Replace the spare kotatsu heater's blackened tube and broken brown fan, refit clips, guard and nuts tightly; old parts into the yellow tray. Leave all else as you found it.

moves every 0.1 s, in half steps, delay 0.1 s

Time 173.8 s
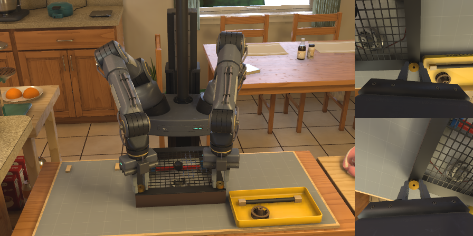C525 R467688519500600500593500538025e442597587 L531688522500600500598500483026e545591590

R500500502500620500500 L500500502500620500500
R500500502500620500500 L500500502500620500500
R500500502500620500500 L500500502500620500500e526508492
R500500502500618500500 L500500502500618500500
R500500502500618500500 L500498502500618500500
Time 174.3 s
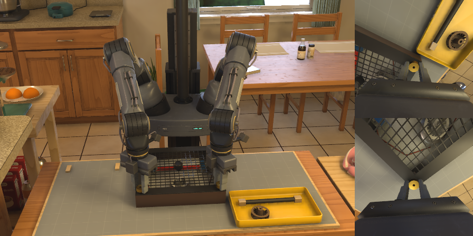C525 R467688519500600500577500436025e449594588 L531688522500600500532500405026e553592588

R500500502500622500500 L500498502500620500500
R500500502500618500500e524504498 L500498502500618500500
R500500502500618500500 L500498502500618500500
R500500502500620500500 L500498502500620500500
R500500502500620500500 L500498502500620500500
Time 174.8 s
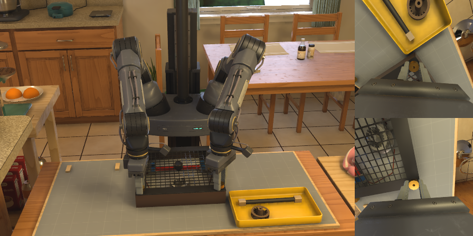C525 R467688519500600499482500402025e456593589 L531688522500600500433500426026e560595587

R500500502500620500500 L500498502500620500500
R500500502500620500500 L500498502500618500500
R500500502500614500510 L500498502500612500510
R500500502500572500500 L500498502500572500500
R500500502500526500500 L500498502500528500500
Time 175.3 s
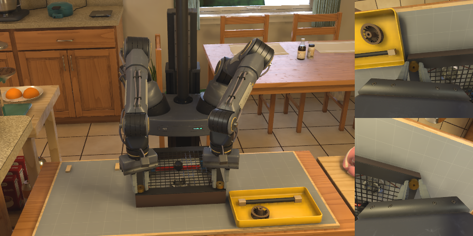C525 R467688519500600499405500469025e465593590 L531688522500600500403500522026e566598585

hold
hold
hold
R500498502500492500500 L500498502500490500500
R500498502500452500500 L500500502500452500500
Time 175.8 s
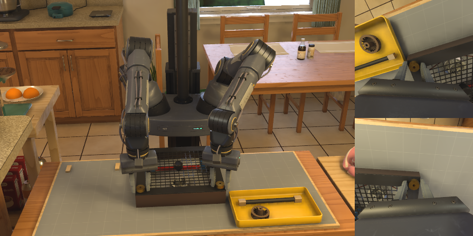C525 R467688519500600499402500480035e466593590 L531688522500600500406500534036e567599585

R500498502500410500500 L498498502500410500500
R498498502500386500500 L498498502500386500500
R498498502500382500500 L498498502500382500500
R500498502500380500500 L500498502500380500500
R500498502500382500500 L500498502500382500500
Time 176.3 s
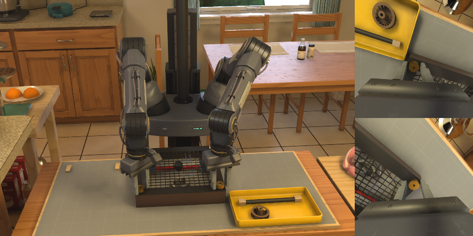C525 R467688519500600500434500425035e460593589 L531688522500600500405500470036e563596586

R500498502500382500500e463508492 L500498502500380500500
R500498502500382500500 L500500502500380500500
R498498502500382500500 L500498502500382500500
R500500502500382500500 L500498504500384500500
R500500502500384500500 L500498502500384500500e464492504
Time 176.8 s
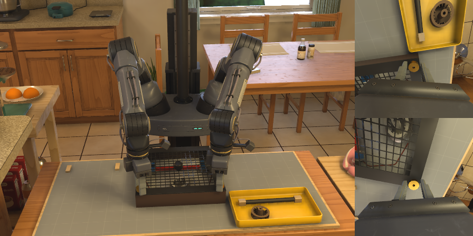C525 R467688519500600500545500411035e452594588 L531688522500600500492500400036e556593588

R500498502500380500500 L500500502500380500500
R500498502500382500500 L500500502500382500500
R500498502500380500500 L500500504500382500500
R500500502500382500500 L500498502500382500500
R500500502500384500500 L500498502500382500500
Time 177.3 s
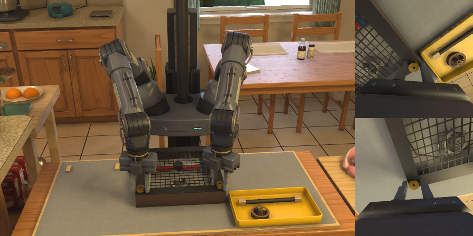C525 R467688519500600500600500497035e445596587 L531688522500600500583500445036e548590589

R500498502500382500500 L500498502500382500500
R500498502500382500500 L500498502500382500500
R502498502500382500500 L500498502500384500500
R500500502500382500500 L500498502500382500500
R500498502500384500500 L500498502500382502500
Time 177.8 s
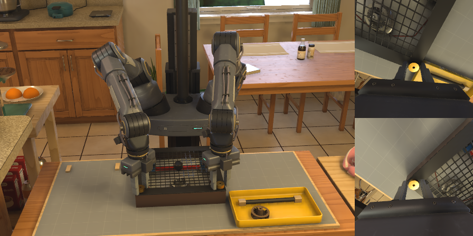C525 R467688519500600500551500586035e439599586 L531688522500600500588500547036e539590591

R500498502500390500465e480522493 L502500502500390500465
R502498502500428500500 L500500502500430500500
L500498502500472500500
hold
L502498502500500500500
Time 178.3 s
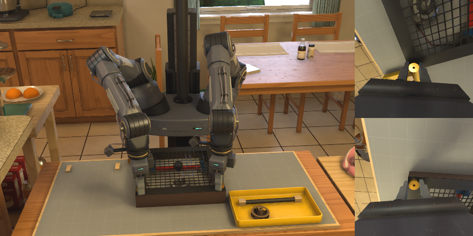C525 R467688519500600500480500598026e435602586 L531688522500600500534500594026e533591591

R500498502498500500500
hold
hold
R500498502500546500500 L502498502500544500500
R500498502500592500500 L502498502500588500500
R500498502500614500500 L502498502500608500500
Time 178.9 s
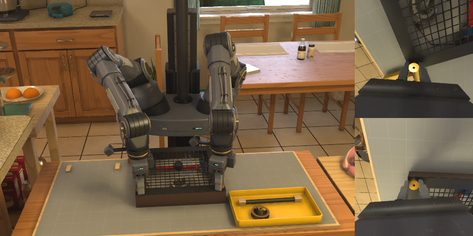C525 R467688519500600500490500600025e436602586 L531688522500600500543500590025e534591591

R500498502500610500500 L502498502500606500500e524502494
R500498502500612502500 L502498502500606500500
R500498502500610502500 L502498502500606500500
R500498502500612502500 L502498502500606500500
R500498502500614500500 L500498502500608500500
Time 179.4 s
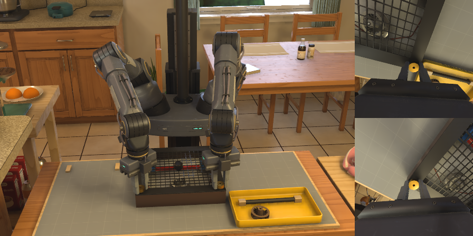C525 R467688519500600500579500561025e441598587 L531688523500600500599500516025e542591590

R500498502500612500500 L500498502500608500500
R500498502500612500500 L500498502500608500500
R500498502500612500500e520498499 L500498502500606500500
R500498502500612502500 L500498502500606502500
R500498502500612500500 L500498502500608500500
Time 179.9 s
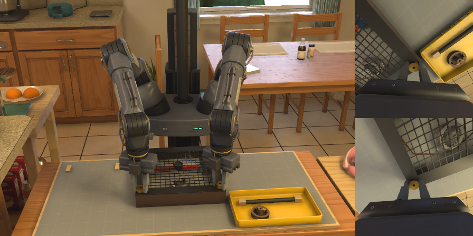C525 R467688519500600500593500464025e447595588 L531688522500600500568500427025e550591589

R500498502500612500500 L500498502500606500500
R500498502500612500500 L500498502500606500500
R500498502500612500500 L498498502500608500500
R502498502500614500500 L498498502500610500500
R502498502500612500500 L498498502500608500500
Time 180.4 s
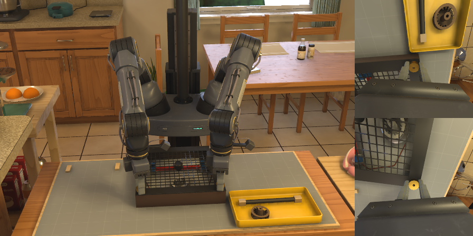C525 R467688519500600499519499402025e454593589 L531689522500600500478500402025e557593587

R502498502500596500500 L500498504500594500500
R502498502500582500500 L500498504500580500500
R500498502500564500500 L500498504500564500500
R500498502500548500500 L500498504500548500500
R500498502500528500500 L500498504500528500500
